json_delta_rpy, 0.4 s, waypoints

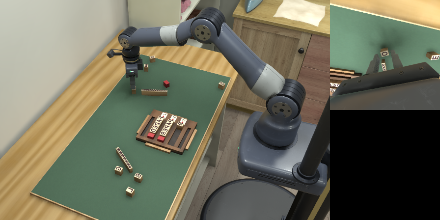R 668 -77 64, 0 0 -100, 41 -91 0, 35. Base. Camera 151 1019 1079, 23 -68 -70, -94 -33 1

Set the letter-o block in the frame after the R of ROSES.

{"arm": {"position": {"x": 0.7, "y": 3.0, "z": -24.5}, "rotation": {"roll": 0.0, "pitch": 0.1, "yaw": -1.5}}, "base": {"forward": 0.0, "left": 0.2, "turn_left": 0.0}}
